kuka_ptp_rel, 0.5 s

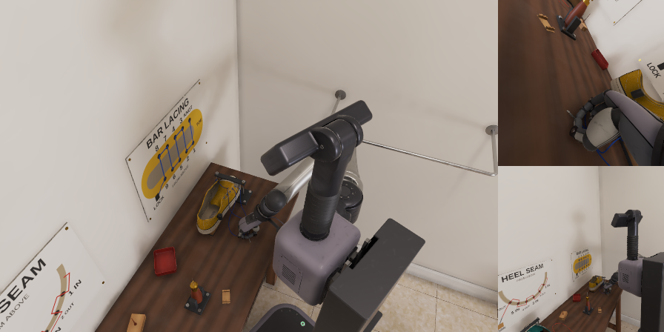R joints 86 62 53 136 30 33 -137, 324 -57 -2, 1 0 -100, 54 84 0, 0, tips 15 32 91, 16 43 92, 5 37 54, -8 34 50. Torso joints 746. Base. Camera -161 426 1098, 48 -49 -73, -71 -71 0

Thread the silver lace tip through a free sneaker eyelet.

PTP_REL {A1 7.22, A2 -0.05, A3 -1.08, A4 0.69, A5 9.30, A6 0.22, A7 -3.00}
SET_middle({middle_x 0.0, middle_y 1.0, middle_z -1.4})
SET_ring({ring_x 0.0, ring_y 2.0, ring_z -2.4})
